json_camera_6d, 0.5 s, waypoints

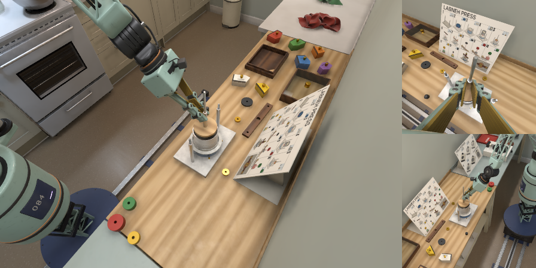R 2 -73 767, 57 56 60, -23 81 -54, 15. Base. Camera 1626, -3 -56 -83
{"arm": {"position": [0.002, -0.073, 0.767], "rotation": [0.785, -0.169, -0.596, -0.232, 0.811, -0.537], "gripper": 0.015}, "base": [0.000, 0.000, 0.000]}

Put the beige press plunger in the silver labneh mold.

{"arm": {"position": [0.003, -0.057, 0.792], "rotation": [0.785, -0.170, -0.596, -0.232, 0.811, -0.537], "gripper": 0.008}, "base": [0.000, 0.000, 0.000]}
